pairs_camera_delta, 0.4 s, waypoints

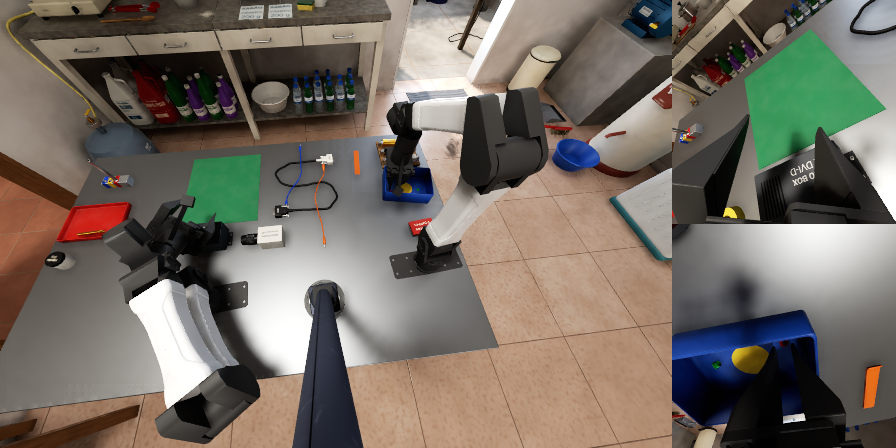R 184 -117 734, -1 40 92, -100 -7 1, 17. L -364 -42 604, -10 -53 84, 73 54 42, 75. Camera 1476, 0 -46 -89

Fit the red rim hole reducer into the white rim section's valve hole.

R: position x=+1 y=+7 z=+11 rotation rx=+0.0 ry=+0.1 rz=-0.2
